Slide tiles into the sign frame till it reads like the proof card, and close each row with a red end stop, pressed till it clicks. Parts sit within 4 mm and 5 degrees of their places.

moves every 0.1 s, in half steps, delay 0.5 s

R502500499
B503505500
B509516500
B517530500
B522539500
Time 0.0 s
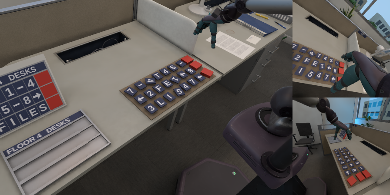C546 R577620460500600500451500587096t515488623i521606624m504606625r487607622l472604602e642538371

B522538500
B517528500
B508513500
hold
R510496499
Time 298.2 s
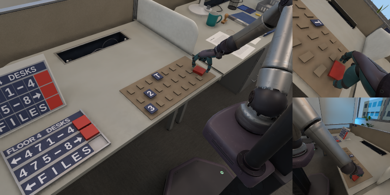C546 R599690498500600499418500557069t515505624i524589625m507589625r490541566l478539560e637566436

R500500500
R498500501t500505500m500495500
Rt500505500i500495500m500495500
Rt500509500r500500499
Rt502528496i499488499m499488498r500500497l501500498
Rt504544489i498480497m499480495
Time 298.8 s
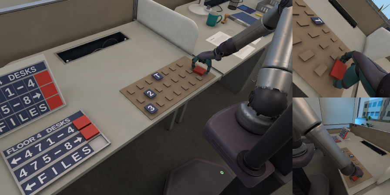C546 R599692498500600500418500557067t515506624i524588626m507588625r490541566l478539560e638568437

Rt504544488i498478497m499479494r500500497l501500497
Rt503541489m500478494r500500497l501500497
R499498498t502535492i499481498m500481496
R499496498t501528494i499484498m500485497r500500497l501500498
R499486498t501521497i499488499m500489498r500500497l500500498
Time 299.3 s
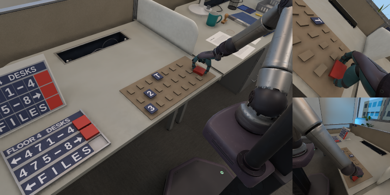C546 R599692499500600500418500557058t515510624i524583626m506583625r490541565l478539559e638568437

R497474497t501516498i500491499m500491498l500500498
R484456482500496500500t501512499i500494500m500493499r500501497l500500498
R465444463500490500500t500509499i500495499m500495499l500501498e467454465
R440446440500482500500t500511499i499494500m500494499e463450458
R421456421500476500500t501517498i499492499m500492498r500501499l500501499e465456459
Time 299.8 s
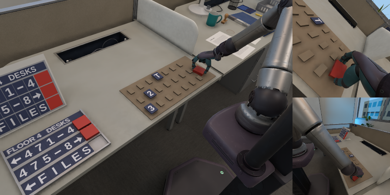C546 R599692499500600500418500557057t515511625i524583626m506583625r490540561l479539555e638568437

R410474408500472500500t502525497i499488499m499488498l500501499e472466467
R404486401500470500500t502527496i499487499m499487498r499501499e475474477
R401494398500470500500r499501499l500501499e476482485
R398498397500470500500t502526496e475488489
R398498397500470500500t502525497i499488499m500488498r500501499e474492492
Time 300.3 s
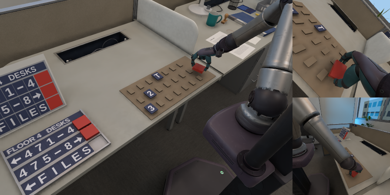C546 R594683494500600500415500553058t515510624i524583625m507583625r490541557l479540552e634561432

R398498397500470500500e472494497
R400498396500470500500t501523497i499489499m500489498e466496501
R400498396499468503500t501522497e463500504
R400498396499468503500t501521497i499490499m500490498
R400498396500470500500
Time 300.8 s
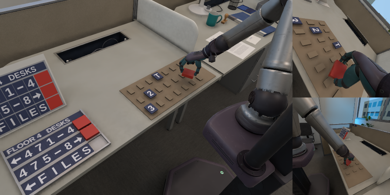C546 R574680474500600500406500534057t515510624i524582625m506582625r490542556l478541551e628556426

R398498397500470500500
R398498397500470500500
R400500396501470502500
R400498396501470502500
R401498398501470502500
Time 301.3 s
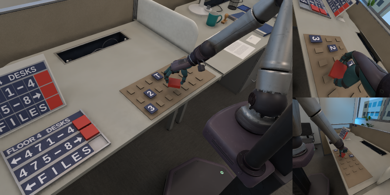C546 R552680452500600500401500512057t515510624i524583625m506583625r490543556l478542551e621555426

R399496399500468500500
R400498396500468500500e396504465
R400498396500470500500e395504457
R400498396499470503500e398508454
R401498398499470503500e403512448
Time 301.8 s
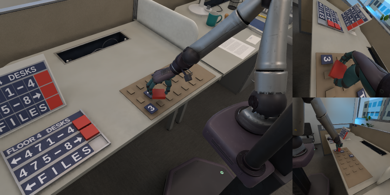C546 R531680430500600500400500490057t515510624i523583625m507583625r490543556l478542551e608556427

R401498398501470502500e405516443
R401496398500470500500
R401496398500470500500
R401498400500470500500
R404498403501470502500
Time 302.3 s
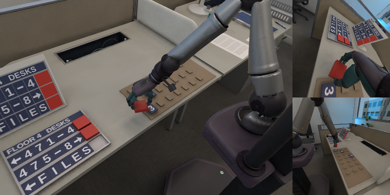C546 R509680409500600500405500468057t515510624i523583625m507583625r490543556l478542551e586557420

R410500408501472502500
R425506420501476502500
R440512436501482502500
R460522456501488502500
R474528473498492501500
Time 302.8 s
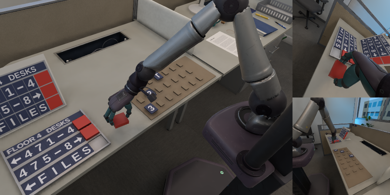C546 R487680387501600500415500448057t515510624i523583625m507583625r490543556l478542551e566562407

R487528485
R496520493
R501510497501500502500
hold
hold
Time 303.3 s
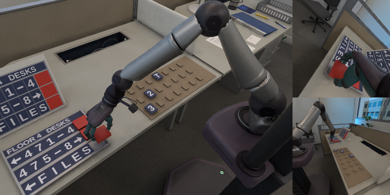C546 R472682371500600500425500434057t515510624i523583625m507583625r490543556l478542551e554569397

hold
hold
hold
R504498501
Re499498492
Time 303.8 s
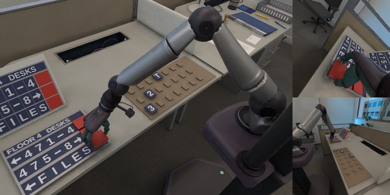C546 R470687370500600500426500433057t515510624i523583625m507583625r490543556l478542551e551573398

R504498501
hold
R504498499
hold
hold
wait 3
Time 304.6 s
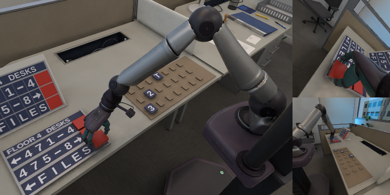C546 R470687370500600500426500433057t515510624i523583625m507583625r490543556l478542551e551573397

R501508496504498494500
R501516489508498491500
R501520489508498491500
R500516494506500494500
R497508499
R496502499
R496500499
R496500499
R500502500497500505500
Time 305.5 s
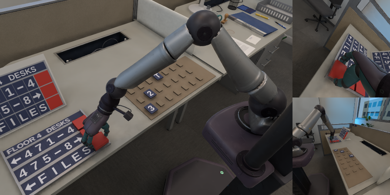C546 R470689368504600503427505432057t515510624i523583625m507583625r490543556l478542551e549574393

R503502501494500508500
R504502501492500509500
R504502501494500508500
R504502501496500506500
R504504499
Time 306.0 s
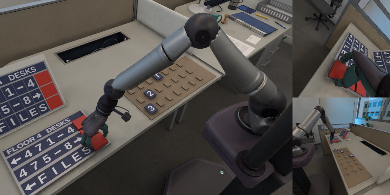C546 R469690369505600504427507432057t515510624i523583625m507583625r490543556l478542551e547575391

R504502499
hold
hold
Rt501517499i500493500m499492499
Rt500506500i500497500m500497500
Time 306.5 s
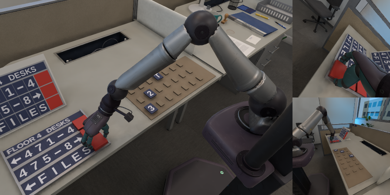C546 R469691369500600500426500432057t515510624i523582625m507582625r490543556l478542551e548576398

Rt500499500i500501500m500501500
Rt500497500i500503500m500503500
Rt500495500i500505500m500505500
Ri500506500m500506500r500498504l500499504
Ri500503500m500504500r500499504l500499503
Rt500499500m500501500r500498507l501498506
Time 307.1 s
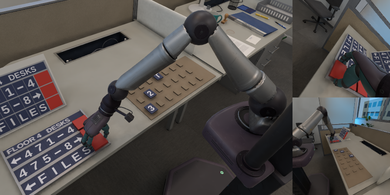C546 R469692369500600500426500432059t515509624i524583625m506583626r490543556l478542551e548577398

Rt500501500l500500503
R502492499r500500504l500500503
R502486499r500500502l500500502
R504480501r500500502
R508478504r500500502
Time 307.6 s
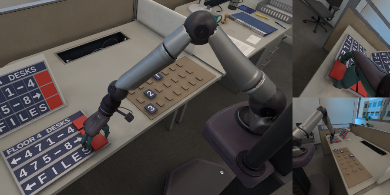C546 R469692369500600500426500432070t515504625i524589625m506589626r490541559l478541554e548577398

R519480513r500500502l501500501
R530484521
R543490528
R544496532l500499501
R537502523
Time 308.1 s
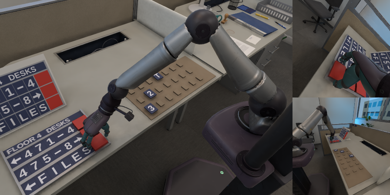C546 R469690369500600500426500432069t515505624i524589625m506589626r490541565l478540558e549575398

R524502515
R513502506
hold
hold
hold
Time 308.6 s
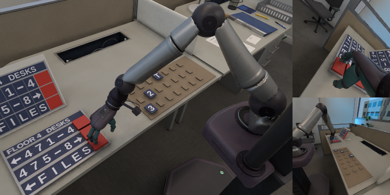C546 R476688374499600500426500432069t515505624i524589625m506589626r490541566l479539559e554572402

R504504501500502500500
R505510503
R505518503
R504520501
R504522501
R504526501
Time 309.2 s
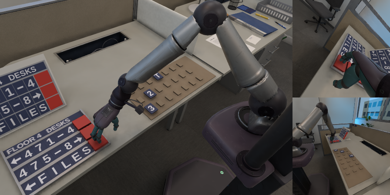C546 R478688375500600500426500432069t515505624i524589625m506589626r490541566l478539560e555571405

hold
R504524501i500501500m499502501
hold
hold
R505492503t500493500i500510500m499512501e497482465
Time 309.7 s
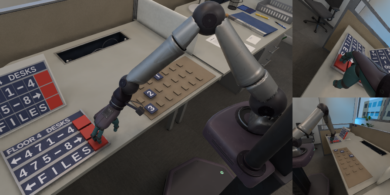C546 R478690375498600499426498433068t515505624i524588625m507588624r490541566l478539560e555573407

R509464501i500512500m499513502
R520442496i500512500m499514502
R538428487i500502500m500503500
R559418482i500497500m501497499
R575408479
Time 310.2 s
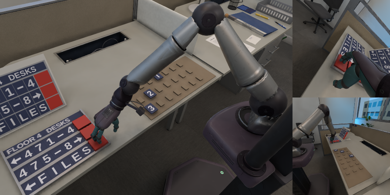C546 R478690375497600498426496433067t515505624i524587625m507587624r490541566l478539560e555574409

R583400476
R585400476m500499500
R575412479
R562428483
R544450487
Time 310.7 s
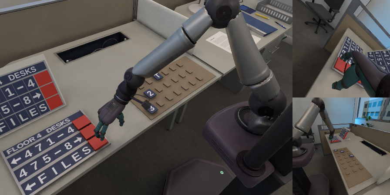C546 R484678374499600500426499433084t515498624i524597625m506598625r490541566l478539560e561564402

R529468492
R515484495
R508492497
hold
hold
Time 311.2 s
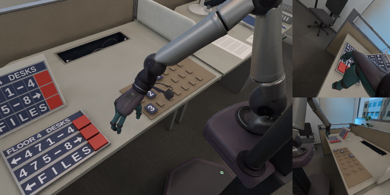C546 R500659370499600500426499433083t515498624i524596625m506596625r490541566l478539560e581548395

hold
hold
hold
hold
hold
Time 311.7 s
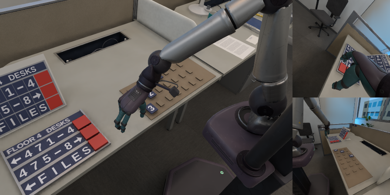C546 R502656369500600500426500433083t515498624i524596625m506596625r490541566l478539560e586545392

hold
hold
hold
hold
hold
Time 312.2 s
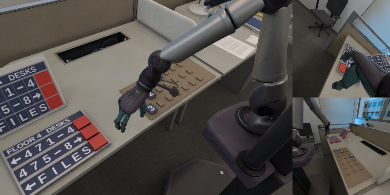C546 R502656369500600500426500433083t515498624i524596625m506596625r490541566l478539560e586545392

done
